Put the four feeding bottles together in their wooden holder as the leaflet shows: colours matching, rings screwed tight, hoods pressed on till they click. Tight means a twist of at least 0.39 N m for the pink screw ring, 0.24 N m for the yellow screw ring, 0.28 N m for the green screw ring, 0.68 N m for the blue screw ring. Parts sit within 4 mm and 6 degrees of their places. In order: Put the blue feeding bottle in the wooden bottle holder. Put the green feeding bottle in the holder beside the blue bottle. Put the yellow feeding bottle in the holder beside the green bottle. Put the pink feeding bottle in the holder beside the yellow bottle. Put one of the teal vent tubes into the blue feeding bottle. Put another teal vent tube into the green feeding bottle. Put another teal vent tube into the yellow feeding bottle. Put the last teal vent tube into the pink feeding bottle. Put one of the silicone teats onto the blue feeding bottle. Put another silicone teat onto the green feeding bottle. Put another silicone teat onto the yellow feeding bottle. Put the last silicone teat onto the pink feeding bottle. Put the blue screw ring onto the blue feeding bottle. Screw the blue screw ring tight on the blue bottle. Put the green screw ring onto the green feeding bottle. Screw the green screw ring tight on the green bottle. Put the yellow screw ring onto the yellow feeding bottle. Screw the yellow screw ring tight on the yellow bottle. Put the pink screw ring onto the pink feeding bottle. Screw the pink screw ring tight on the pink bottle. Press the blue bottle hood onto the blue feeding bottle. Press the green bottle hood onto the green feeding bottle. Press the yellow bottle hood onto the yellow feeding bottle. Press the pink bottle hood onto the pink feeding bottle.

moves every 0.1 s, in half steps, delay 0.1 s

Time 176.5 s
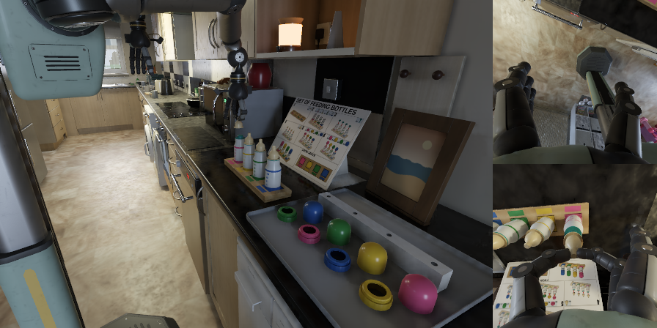C522 R487552502500600500456500590007t500485629i523586641m500510630r477587640e485458430 L393507520500600500564500423126t500576645i523426647m500426647r477426647e321429528

R501498491
hold
hold
R502514499503500501500
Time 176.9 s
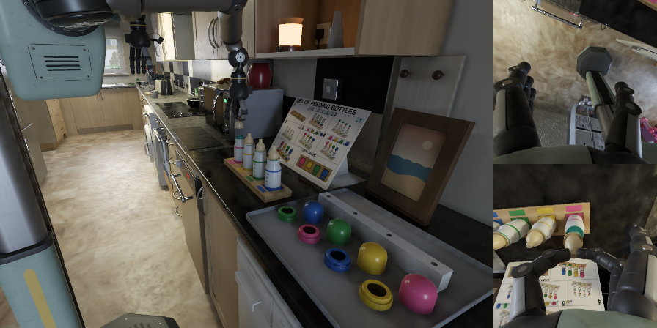C522 R488552501500600500456500590007t500485629i523586641m500510630r477587640e486458429 L393507520499600500564501423126t500576645i523426647m500426647r477426647e321430528

R504528501504500501500
R504530499504500501500
R501524497
R501514496
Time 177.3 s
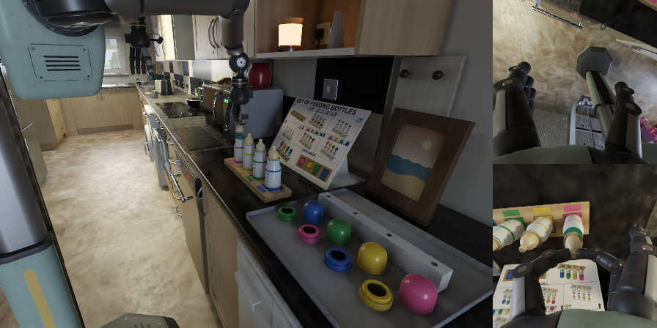C522 R488558502500600503456497590007t500485629i523586641m500510630r477587640e487462429 L393507520499600500564500423126t500576645i523426647m500426647r477426647e321429528

R499504496502500499500
hold
hold
R499498496
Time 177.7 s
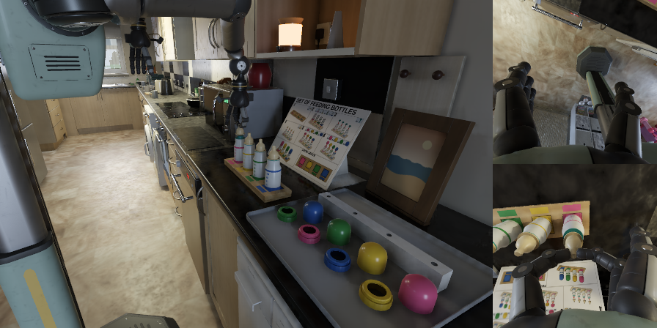C522 R488559502500600503456497590007t500485629i523586641m500510630r477587640e487462428 L393507520500600500564500423126t500576645i523426647m500426647r477426647e321430528

hold
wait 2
R499502496
R499504496
R501508496
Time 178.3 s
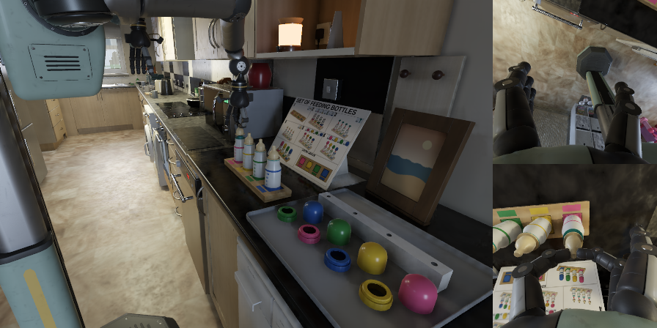C522 R488560502500600504456497590007t500485629i523586641m500510630r477587640e487463428 L393507520499600500564501423126t500576645i523426647m500426647r477426647e321430528

R501510496
R499510496
R499510496
R501512496
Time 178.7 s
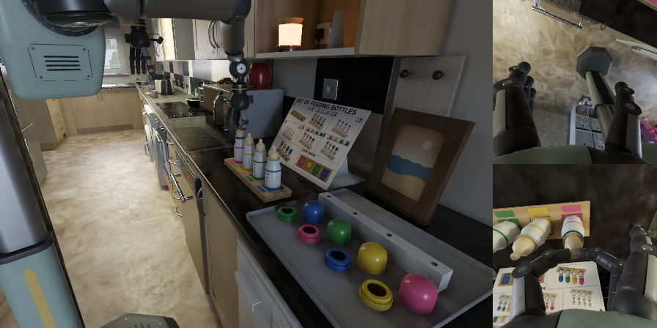C522 R488562502500600504456497590007t500485628i523586641m500510630r477587640e487464429 L393507520500600500564501423126t500576645i523426647m500426647r477426647e321429528

R501514496
R501510496
hold
hold
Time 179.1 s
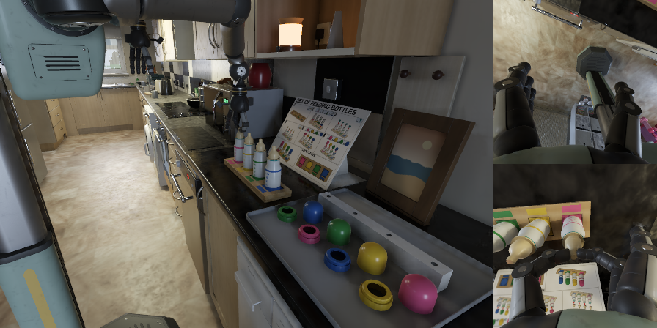C522 R488563502500600504456497590007t500485628i523586641m500510630r477587640e487465429 L393507520500600500564501423126t500576645i523426647m500426647r477426647e321429528

R499502496t500501500m500497498
R499498496t500501500m500499500
Rt500499500m500500501
Rm500501500
R501498496t500499500
